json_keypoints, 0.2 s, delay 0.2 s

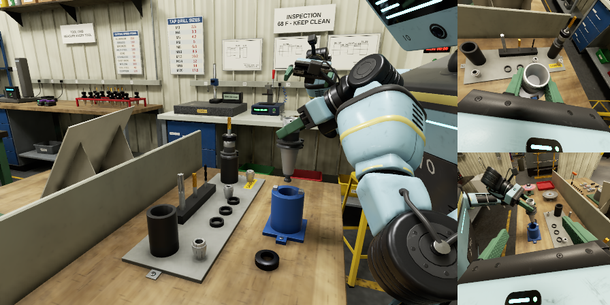R 349 -269 367, 42 85 -33, 91 -39 14, 110. L 450 -39 256, 60 -55 -57, -67 -74 0, 39. Camera 598 583 393, -1 -96 -29, -100 2 0
{"right": {"points": [298.7, -370.4, 405.7, 289.7, -243.0, 357.6, 407.8, -294.2, 375.6]}, "left": {"points": [377.0, 27.2, 325.0, 429.6, -61.1, 256.5, 469.4, -17.6, 256.3]}}

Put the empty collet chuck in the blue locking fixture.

{"right": {"points": [298.0, -370.4, 405.8, 289.0, -243.0, 357.7, 407.2, -294.3, 375.7]}, "left": {"points": [374.6, 27.2, 308.5, 441.5, -46.5, 240.7, 455.0, -31.4, 240.7]}}
